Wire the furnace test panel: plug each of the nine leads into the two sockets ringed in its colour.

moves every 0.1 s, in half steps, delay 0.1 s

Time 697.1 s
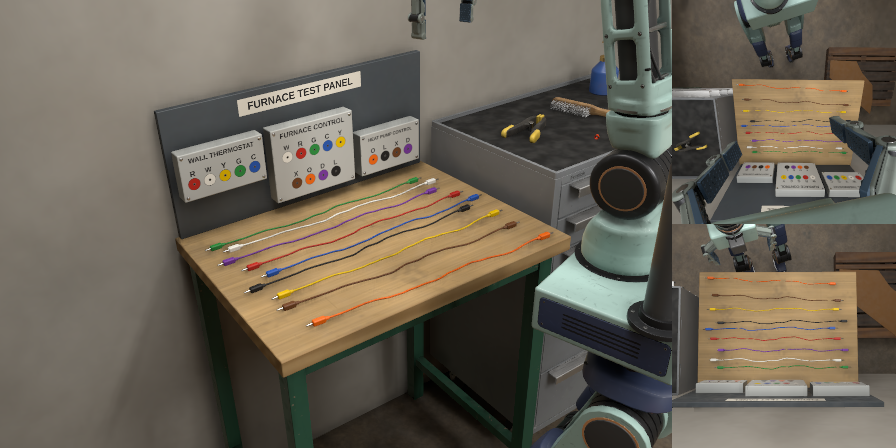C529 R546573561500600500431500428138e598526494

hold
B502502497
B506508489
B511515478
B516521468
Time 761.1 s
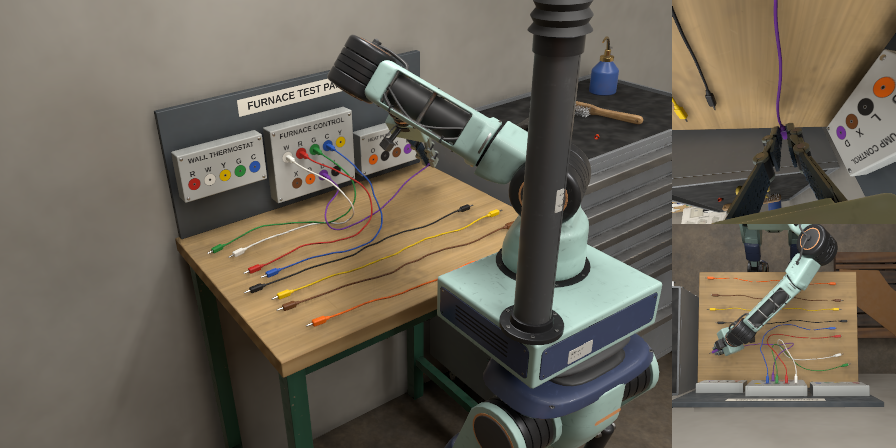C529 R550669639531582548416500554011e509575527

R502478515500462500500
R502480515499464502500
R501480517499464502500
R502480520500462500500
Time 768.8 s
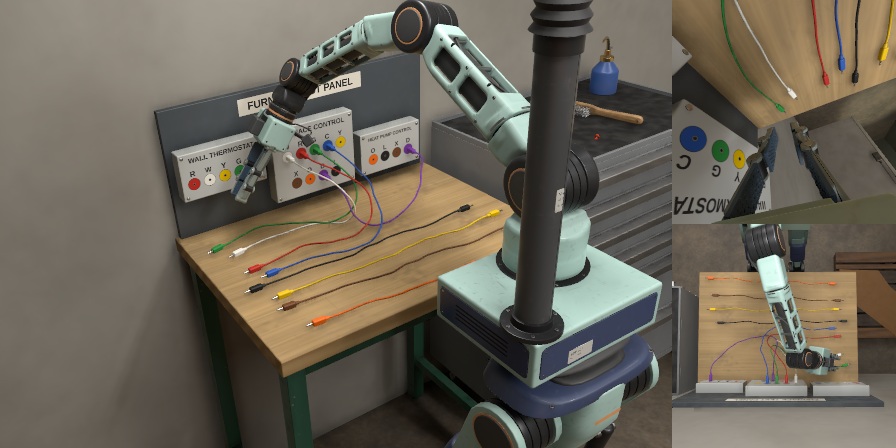C529 R435664586448582476542500409025e532574549

R438574486500478500500
R455566494501484503500
R473546498501490503500
R488518500
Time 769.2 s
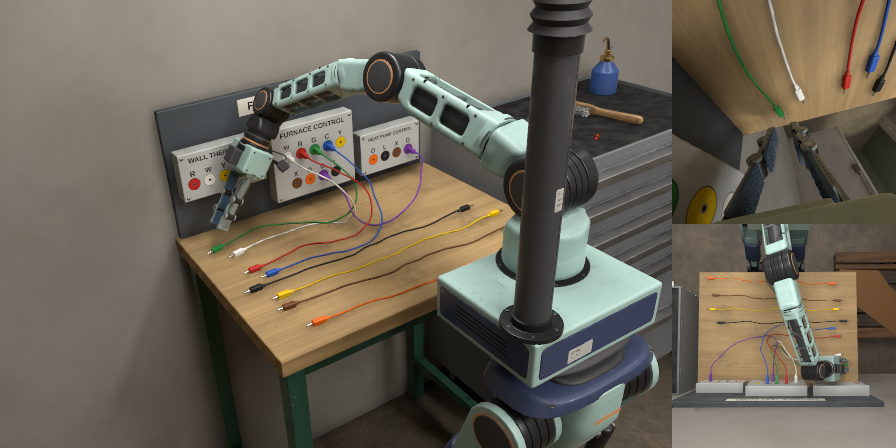C529 R424679584452582469554499416025e521594550

hold
hold
hold
R499518502
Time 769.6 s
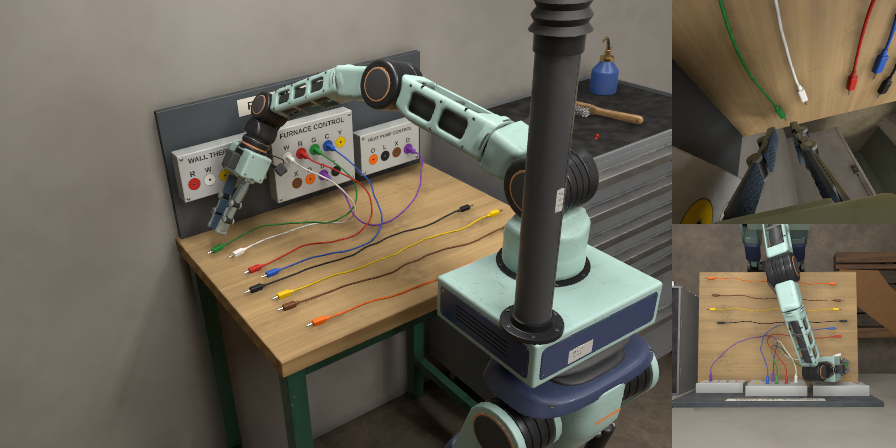C529 R424679584452582469554500416025e521595550

R499536502
R498546499
R498542499
R500532500
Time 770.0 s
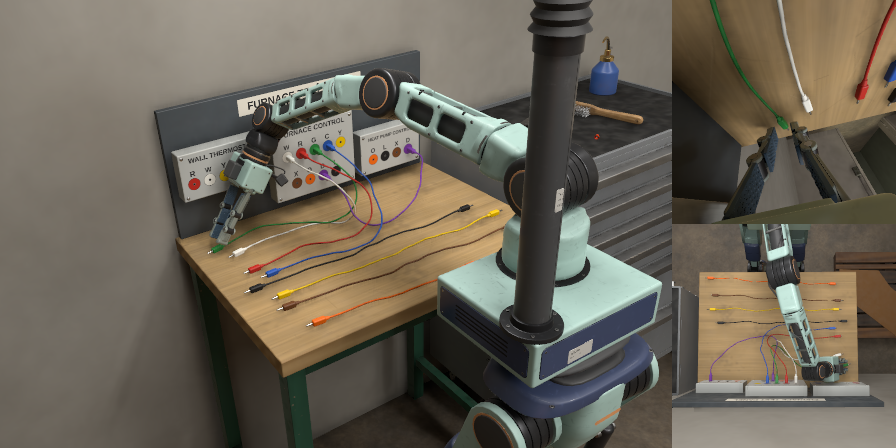C529 R424687584452582469554500416025e520600551

R500526500
R500514500
hold
hold
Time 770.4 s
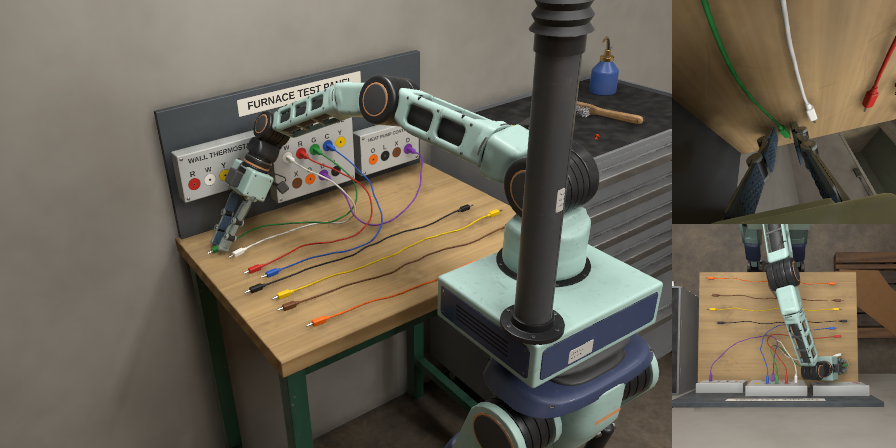C529 R424690584452582469554500416025e520602551

R500506500500500500490
R500506500500500500490
R500506500500500500490
R499506502501500498481
hold
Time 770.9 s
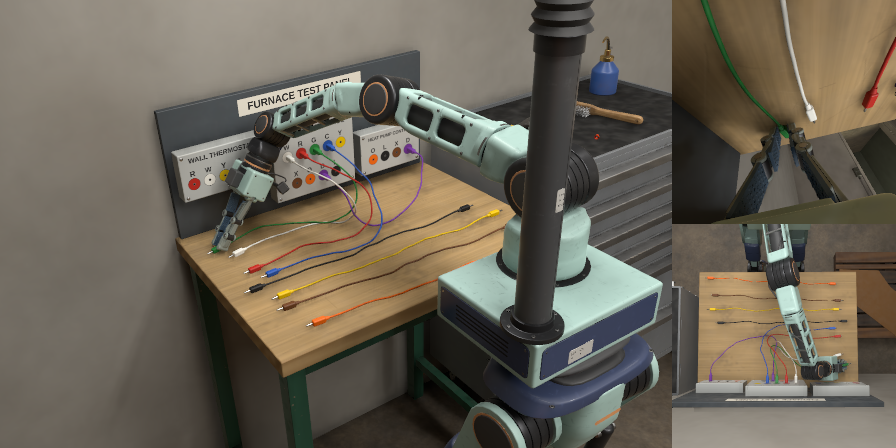C529 R424690584452582469554500416012e520603551

hold
hold
hold
R501494498500502500500
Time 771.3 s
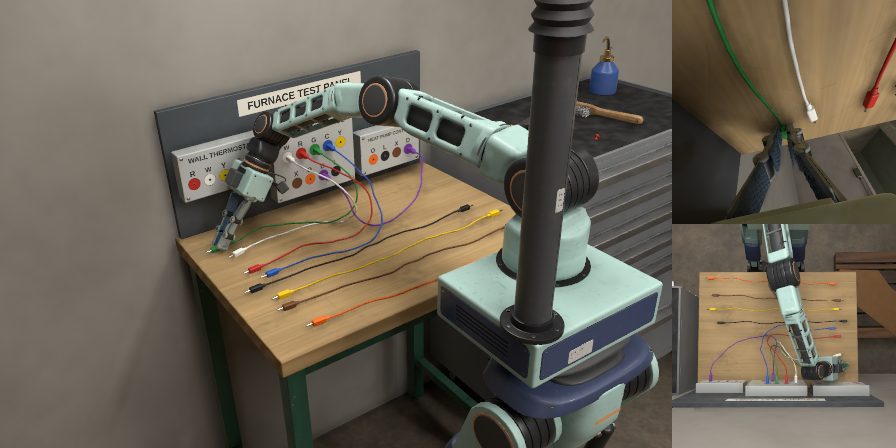C529 R424690584452582469554500416011e520603551

R503472499500506500500
R503454499500514500500
R504452500500526500500
R504458500500532500500
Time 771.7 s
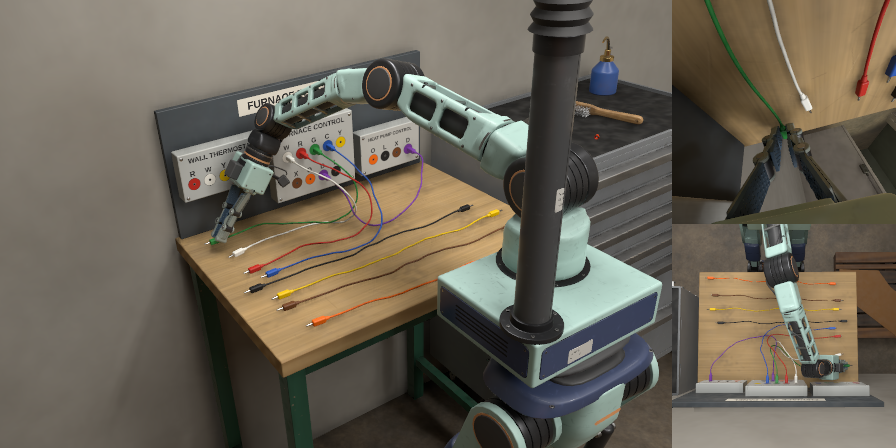C529 R424683584448582475544500410011e523590551

R505462503500534500500
R507464504499534497500
R507466504498536499500
R508468502500536500500
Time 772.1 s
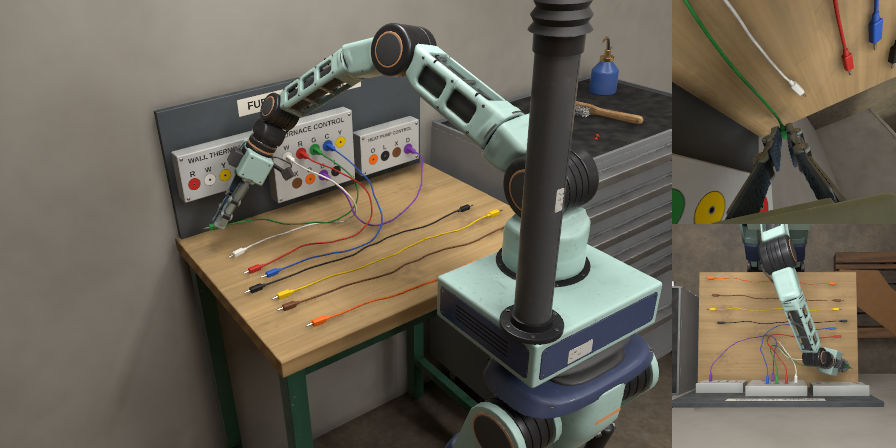C529 R426675585444582489518500402011e527575546

R512472503500534500500
R515472502501534498500
R515474502501534498500
R518476501501536498500
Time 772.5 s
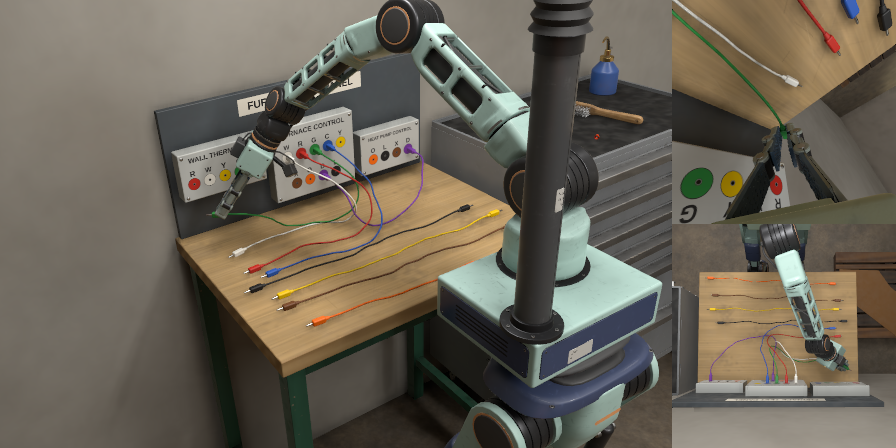C529 R429668585443582505491500400011e528563538

R521478501498536499500
R522478499500536500500
R524480498500536500500
R525482497501534498500
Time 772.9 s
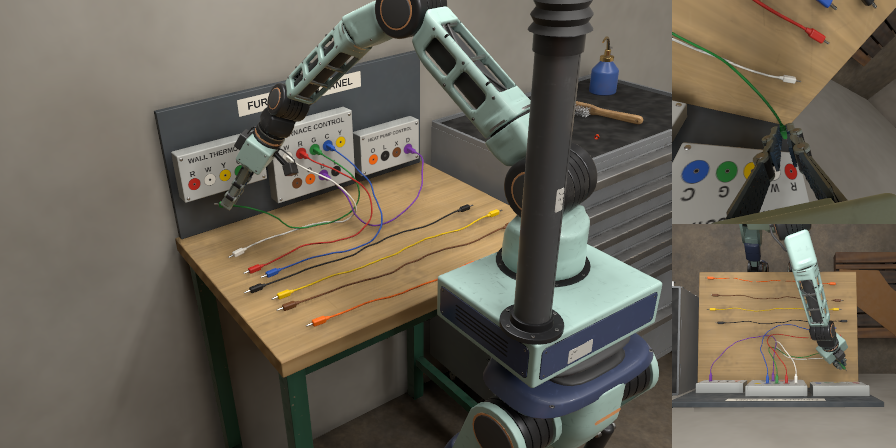C529 R434664585446582521464500407011e527554527

R524482498501534498500
R524480498500536500500
R526482499498536499500
R528482503499536497500
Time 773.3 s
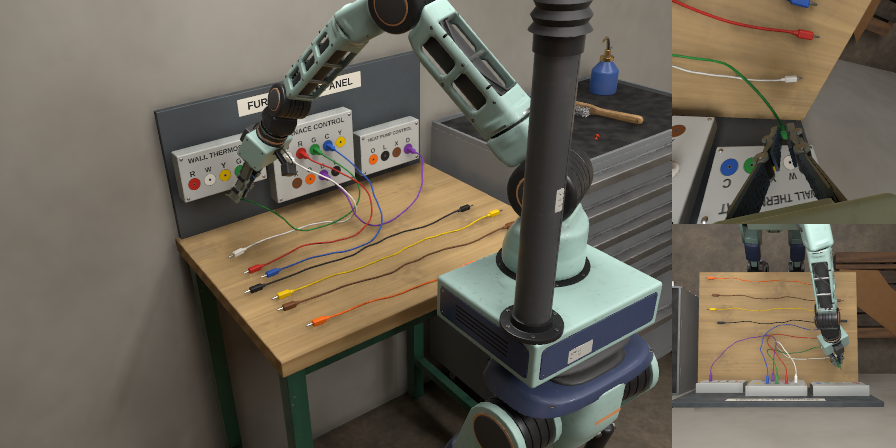C529 R440659585454582534441500419011e523549513

R526480506501536498500
R524482514501536498500
R520486526501536498500
R509488531500532500500
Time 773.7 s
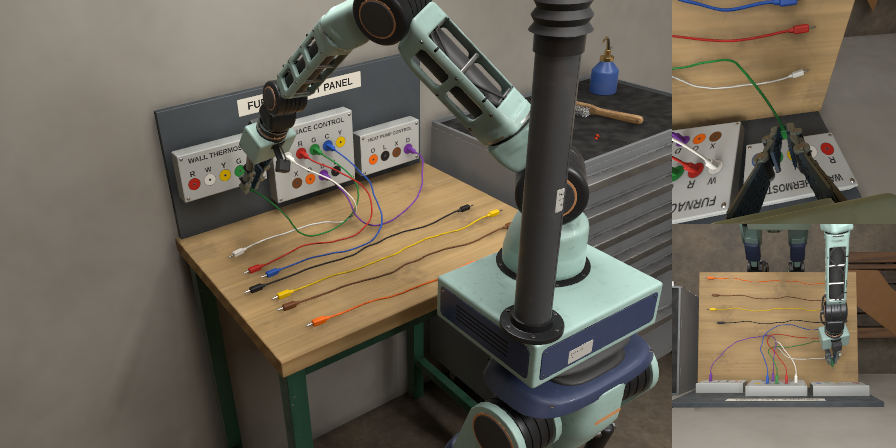C529 R445655588465582545421500439011e516550499

R501492533500524500500e460532469
R498496527501516498500e469528482
Re488512493
R501500503502502501500
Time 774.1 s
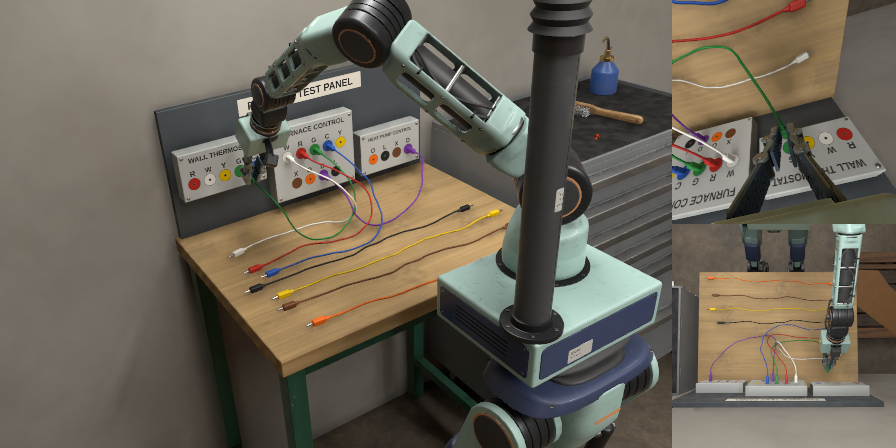C529 R445654593472582549414501449011e509555495

hold
hold
R494500510
R489500519
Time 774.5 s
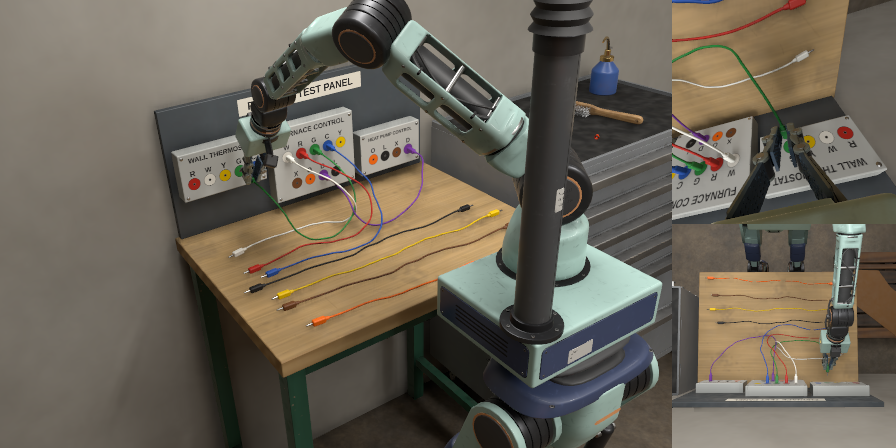C529 R444654594471582550414500449011e509556495

R487500522
R487500522
R490500517
R492500514
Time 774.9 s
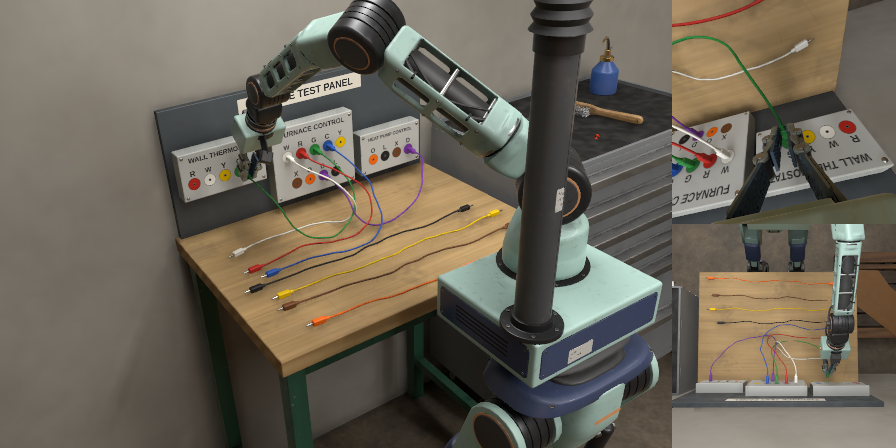C529 R442654599471582549414500449011e507559499

R491498511
R495500509
R496500507
hold
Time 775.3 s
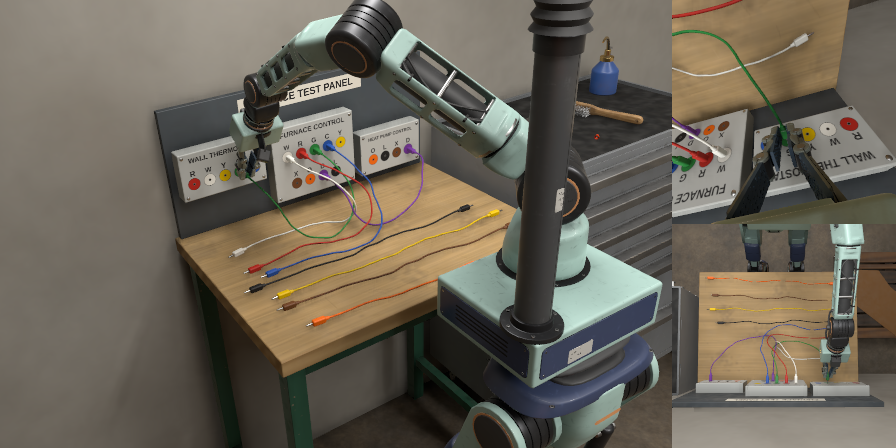C529 R441654600471582549414500449011e507560500

hold
R494500510
R490500517
R486500520503500502500
R485500521
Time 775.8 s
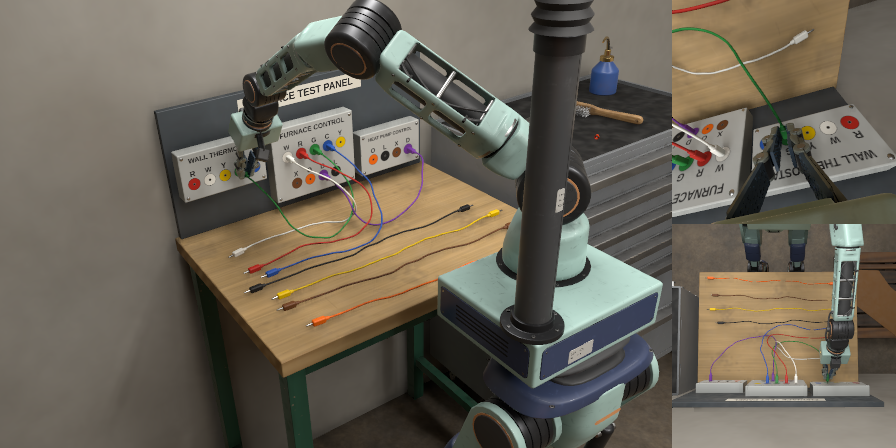C529 R440654602471582549414500449011e506561502

R486500520
R490500517504498505500
hold
hold
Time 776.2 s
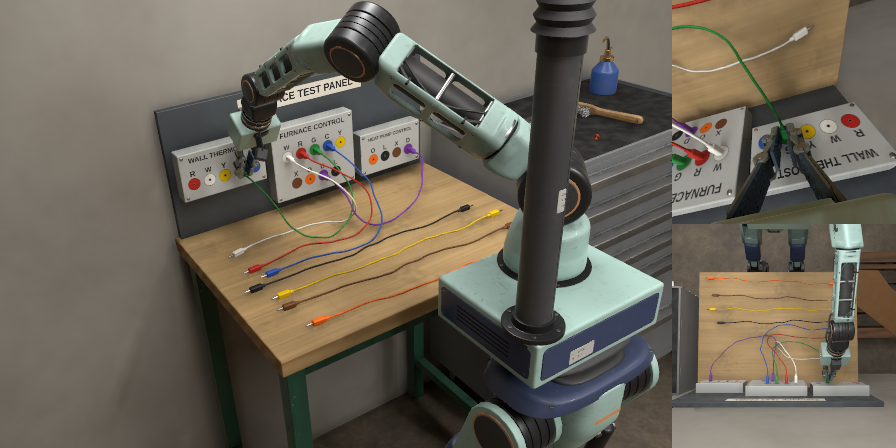C529 R440654602471582549414500449011e506562502

R494500506502500501500
R501500498500500500500
R502500497
hold
